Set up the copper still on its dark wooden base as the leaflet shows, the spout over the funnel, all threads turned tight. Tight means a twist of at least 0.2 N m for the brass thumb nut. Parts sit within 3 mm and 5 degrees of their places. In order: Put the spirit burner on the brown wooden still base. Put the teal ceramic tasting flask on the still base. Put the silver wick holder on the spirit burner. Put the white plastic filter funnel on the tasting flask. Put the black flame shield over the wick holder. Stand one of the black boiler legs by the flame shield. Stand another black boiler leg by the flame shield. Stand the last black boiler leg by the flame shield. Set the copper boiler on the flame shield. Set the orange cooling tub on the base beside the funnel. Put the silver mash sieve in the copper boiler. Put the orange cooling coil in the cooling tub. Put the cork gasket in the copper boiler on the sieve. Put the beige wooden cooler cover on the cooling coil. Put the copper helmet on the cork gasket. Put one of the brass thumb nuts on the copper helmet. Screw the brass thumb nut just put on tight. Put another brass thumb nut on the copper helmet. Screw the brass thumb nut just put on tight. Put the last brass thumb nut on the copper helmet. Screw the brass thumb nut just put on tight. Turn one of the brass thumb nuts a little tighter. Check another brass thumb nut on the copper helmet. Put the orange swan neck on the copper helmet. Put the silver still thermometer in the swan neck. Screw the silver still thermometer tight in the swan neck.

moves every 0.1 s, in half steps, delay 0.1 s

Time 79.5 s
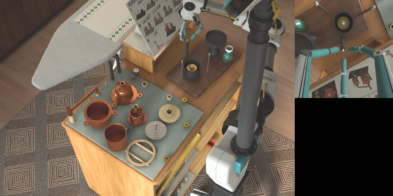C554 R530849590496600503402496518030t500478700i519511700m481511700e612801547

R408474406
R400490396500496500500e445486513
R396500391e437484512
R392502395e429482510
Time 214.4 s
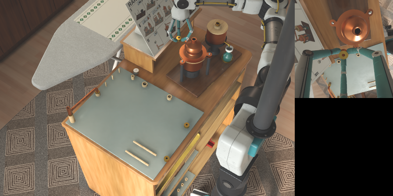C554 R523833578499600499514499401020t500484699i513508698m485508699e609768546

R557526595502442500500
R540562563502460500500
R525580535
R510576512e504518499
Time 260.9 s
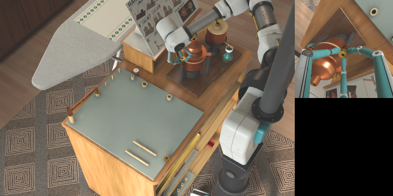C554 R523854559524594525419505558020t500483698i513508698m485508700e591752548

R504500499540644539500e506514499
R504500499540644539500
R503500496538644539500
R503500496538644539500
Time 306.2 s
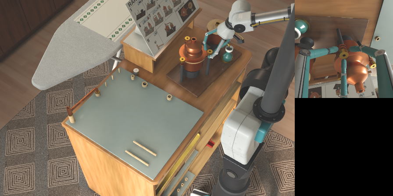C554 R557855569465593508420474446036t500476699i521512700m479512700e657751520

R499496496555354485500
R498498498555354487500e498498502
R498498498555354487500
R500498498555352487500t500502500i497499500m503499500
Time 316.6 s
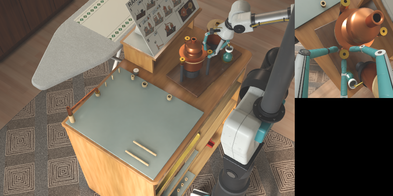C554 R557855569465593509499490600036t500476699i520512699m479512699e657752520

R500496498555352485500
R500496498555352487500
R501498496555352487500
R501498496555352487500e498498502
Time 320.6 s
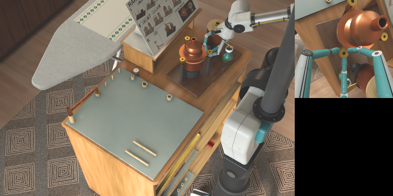C554 R558855569466594509525500597019t500482699i514509699m489508697e657752521

R497498493447646515500t500503499i496499499m501497500
R497498493449640516500t500500499i500501501m499500501
R497500493462604512500t500499500i501502501m498501501e500508498
Rt500499500i502502500m498500500
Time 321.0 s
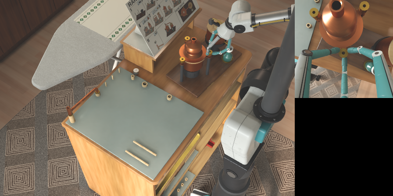C554 R558855569466593509582525552023t500481699i515510700m488510697e657753520

R496498497t500498500i502501499m497500500
Rt500496500i503502500m496500500
Rt500497500
Ri502501500m498499500
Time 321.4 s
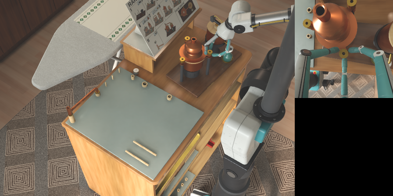C554 R557855569465593509587528541030t500477699i518512699m483511697e657754520

R501498496502494498500
R501498496517456497500t500499500i502501500m498500501
R501498496532414491500i502500500m498501501
R499498496544380489500m497502501e498498502
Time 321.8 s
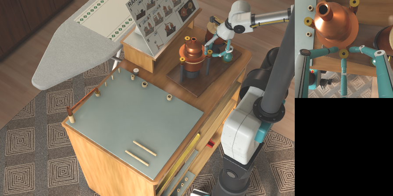C554 R557855569465593509578524558033t500476699i520512699m482511698e657753520

R498498498551362486500m498501501
R498498498553356487500i501500500m498501501
R500498498555354487500
R501498496555354487500e500496500
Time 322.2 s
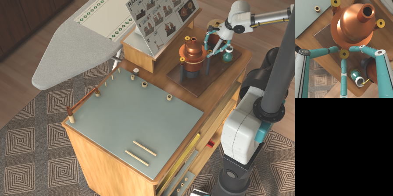C554 R557855569465593509517497598036t500476699i521512699m479512699e657752521

R501498496555354485500
R501498496555354485500
R501498496555354485500
R498498498555352485500e498496502
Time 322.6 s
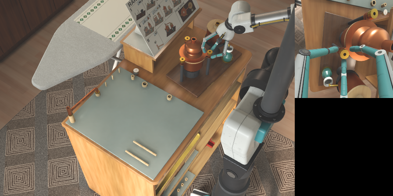C554 R557855569465593509443471577036t500476699i521512699m479512699e657751521

R499498496555352485500
R498498498555352487500
R500498498553354487500e498498502
R500498498555354485500
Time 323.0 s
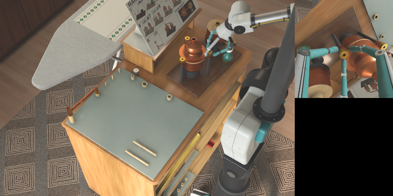C554 R557856569465593509407465503036t500476699i521512699m479512699e656751521

R501498496555354485500
R501496496555354485500
R499496496555354485500e498498500
R499496496555354487500
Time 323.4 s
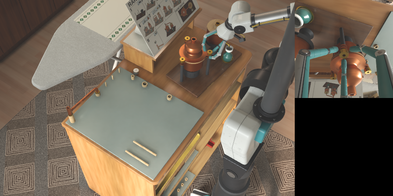C554 R557856569465593509433482428036t500476699i521512699m479512699e656750521

R499498496555352487500
R501498496555352487500
R500498498555352485500t500502500i498499500m502499500e496500501
R500496498555354485500t500507500i493496500m507496500
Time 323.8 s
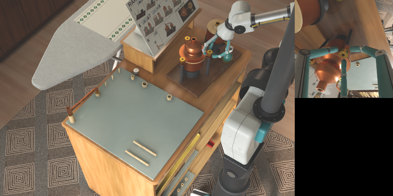C554 R557856569465593509505511401035t500476699i521512699m479512699e656749521

R500498498553362487500t500501500i499499500m501499500
R501498496538400490500t500504499i493496498m507496498
R499498496519452495500t500509497i488493496m511493496
R499496496491520503500t500513497i484491495m516491495
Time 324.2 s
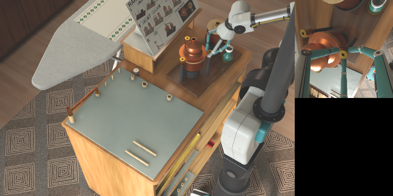C554 R557856569465593509560529425023t500482698i515509699m485508698e656749522

R498496498472576508500t500509498i488492496m511494496
R498496498458614511500e501506496
R498496498451634512500i487493496m509492497
R500496498447642513500m509491496
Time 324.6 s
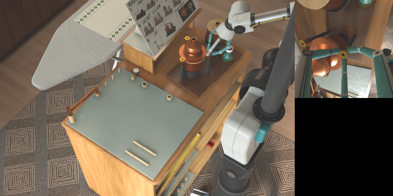C554 R557856569465593509517515403021t500483698i516508699m487510699e656750522

R501496496447646515500i485494496m510490496
R501496496445646515500t500509497i484494494m512489494e501506496
R499496496445646515500m512488494
R499496496445646515500i484495495
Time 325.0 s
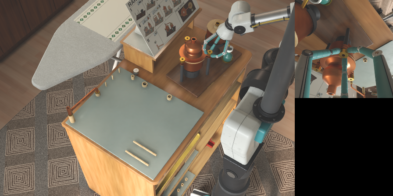C554 R557856569465593509443486419020t500484698i515508699m487510699e656750521

R499496496445648515500t500504499i490497497m507490496
R499498496445648515500i490497497e500506498
R499498496445648515500
R501498496445646515500m507490496
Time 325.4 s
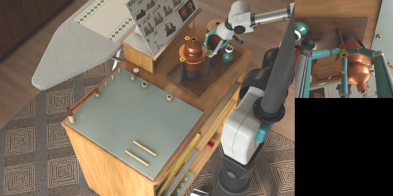C554 R557855569465593509406466490021t500483698i513509699m486509699e656751521

R501498496445646515500t500507499i491495497m509490495e500506498
R501500496445646515500t500508499i490493496m511489495
R501500496445648515500t500510498i488491495m512488494e503508496
R501500496445648515500
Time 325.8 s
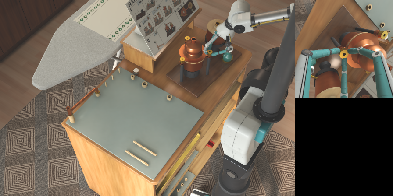C554 R557855569465593509433469568020t500483698i513510699m487509698e657751521

R499500496445648515500m511488495
R499500494445646515500i487491494m509489495e500506498
R499500494445646515500
R499498494445646515500m508489497
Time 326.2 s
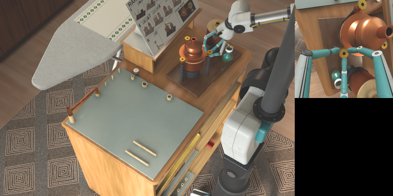C554 R557855569465593509505493600020t500482699i514509699m488508696e657752521

R497498493445646515500t500508498i490494496m506492499e503508496
R497498493445648515500t500503499i497498499m502497500
R497498493449640514500t500500499i501501501m499500501
R497500495462604510500t500499499i501502500m498500500
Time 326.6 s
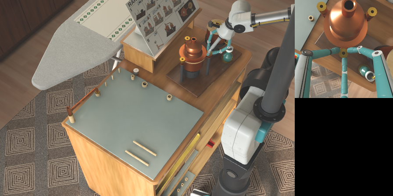C554 R558855569465593509573521565021t500481699i515508699m489510697e657753520

Rt500498500i502502500m498500500
Rt500498500m497499500
Rt500497500i503502500m497499500
Rt500498500i502501500m497499500
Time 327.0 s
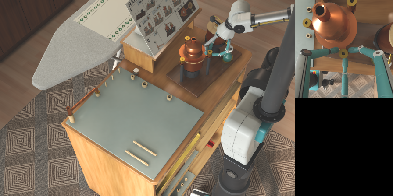C554 R557856569465593508586528542028t500479699i517510699m485512697e657753520

R499498496m498499500
Rm499499500
R499498496502494500500m500499500
R501498496517456497500m501500500e503506496
R500496498532414493500i502501500m500501501
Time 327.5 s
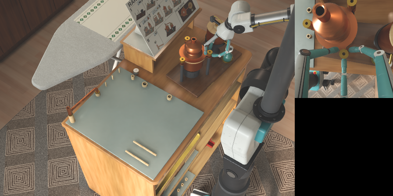C554 R557856569465593508586528543030t500478699i518511699m483510697e657753520

R500496498544380489500t500499500m499501501
R500498498551364486500
R499498496555356487500t500499501m498500501e498496502
R499498496555354487500t500499501i501500500m497501501
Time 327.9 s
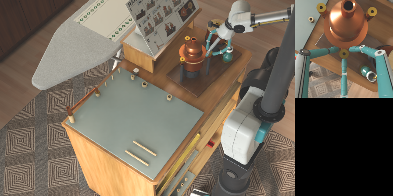C554 R557856569465593508545509589032t500477699i520512699m483511698e657752521

R501498496555352487500
R501498496555354487500
R500498498555354487500m499500501e498498502
R501498496555354485500
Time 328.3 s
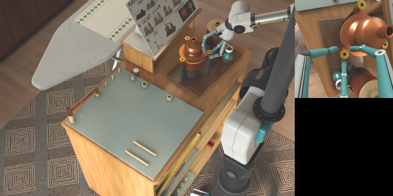C554 R557856569465593508469480593035t500476700i521512699m480512699e657752521

R501496496555352485500
R501498496555352485500
R499498496555352485500e498498502
R498498498555354487500
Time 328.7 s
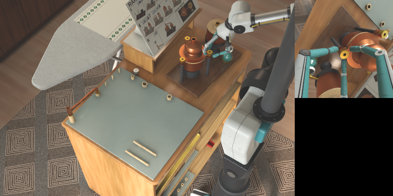C554 R557856569465593508413465534036t500476700i521512699m479512700e656751521

R501498496555354487500
R501498496555354487500
R501498496555354485500e498498500
R498496498555352485500
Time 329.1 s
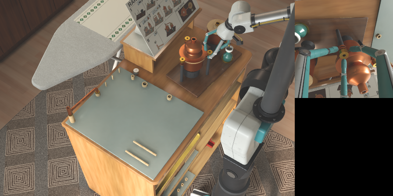C554 R557856569465593509416473453036t500476700i521512699m479512700e656750521

R498496498555352485500
R501498496555352487500
R501498496555354487500
R501498496555354487500t500503500i498499500m503498500e501498496
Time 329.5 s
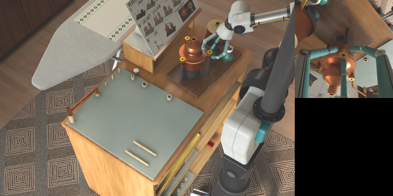C554 R557856569465593508476500403036t500476700i521512699m479512700e656749522

R499496496555354487500t500509500i493496500m508496500
R499496496553360487500t500502499i498499499m502499499
R501498496538400490500t500506498i492495498m508495497
R501498496519452495500t500509497i488493496m512493496
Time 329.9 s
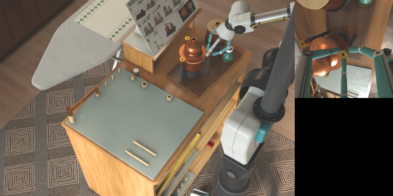C554 R557856569465593508550526417026t500481699i517510699m484510699e656749522

R498496498493520503500t500513496i485491495m515491495
R498496498472574508500e501506496
R498498498458614511500t500510497i490492496m511493496
R500498498449634514500t500507498i491494497m507494497
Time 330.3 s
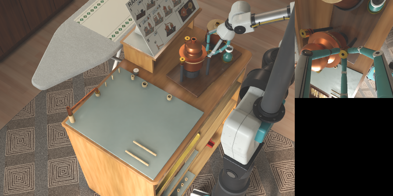C554 R557856569465593509542524413021t500483698i515509698m487509698e656749522

R501496496447642513500m507493497
R501498496445646515500e503504496
R501498496445646513500i490495497m508491496
R501498496445646515500
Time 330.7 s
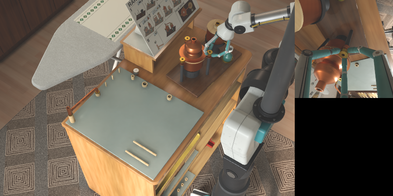C554 R557856569465593509469497405021t500483698i515508698m487510699e656750521

R501496496445646515500e501506496
R501496496445648515500t500506499i491497498
R501496496445648515500
R501498496445648515500e501508496
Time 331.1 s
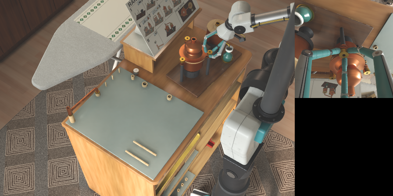C554 R557856569465593509413471459021t500483698i514509699m487510699e656750521

R499498496445646515500i491496497m508489496
R499498496445646515500
R499498496445646515500
R499500496445646515500t500508498i490494496m509488495e500508498
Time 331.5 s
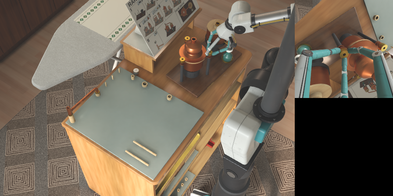C554 R557856569465593509416465541021t500483698i514510699m487510699e657751521

R499500496445648515500t500509498i488493495m510487495
R499498494445648515500t500511497i486492494m511486494
R499498494445648515500i485493494m510486495
R499498494444648517500i484495494m508486496e503506496
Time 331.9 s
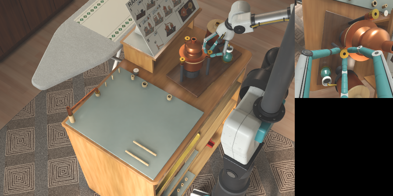C554 R557856569466593509475482595020t500483699i516507699m489510697e657752521

R499498494444646517500m506484496
R497498493444648517500t500508498i487498496m506491498e505514493
R497498493445648515500t500503499i495500499m501495500
R497498495447640513500t500500499i500502500m497498501
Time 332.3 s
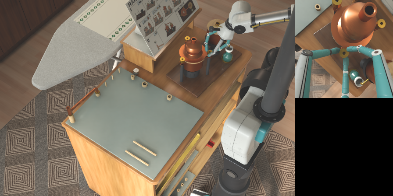C554 R557856569465593509551511585021t500483699i516505699m493514697e657753520

R499500494460604510500t500498500i502503500m496497501
Rt500498500i502502500m495497500
Rt500498500i502501500m496498500
R498496498498510502500t500496500i503502500m495498500
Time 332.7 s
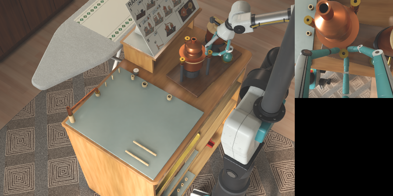C554 R557856569465593508586528543026t500480699i518507699m490515697e657754520

Rt500498500m495498500
hold
R501498496m499500500
Rt500499500i501502500m498500501
